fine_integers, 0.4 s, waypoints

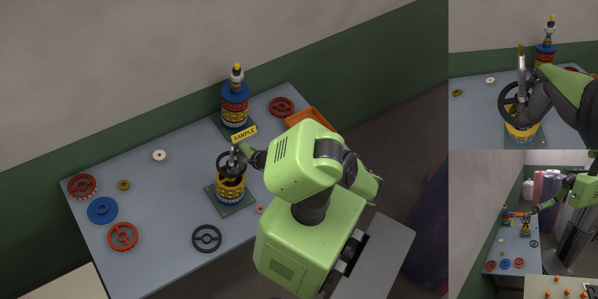R 422 -324 220, 43 32 -84, 59 -81 -1, 20, tips 17 22 107, 17 69 108, 6 45 63, -10 42 56. Base. Camera -45 470 1590, 31 -49 -81, -83 -55 2
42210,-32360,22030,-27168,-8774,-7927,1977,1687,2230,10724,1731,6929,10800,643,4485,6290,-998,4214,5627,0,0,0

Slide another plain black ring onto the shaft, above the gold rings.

42231,-32347,19484,-27034,-9077,-7908,446,1690,2664,10550,1823,6339,10537,643,4487,6282,-992,4134,5676,-10,0,3
